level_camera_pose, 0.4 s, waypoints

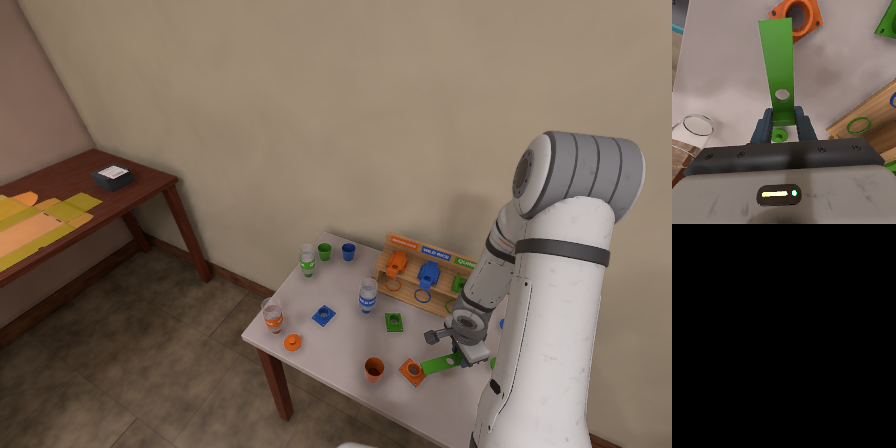R 320 764 376, 16 99 4, -27 1 96, 30. Base. Camera 856, 0 65 76, 100 0 0
R580691344516599504473501596030 B500500500

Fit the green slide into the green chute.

R582682351516599496518501598024
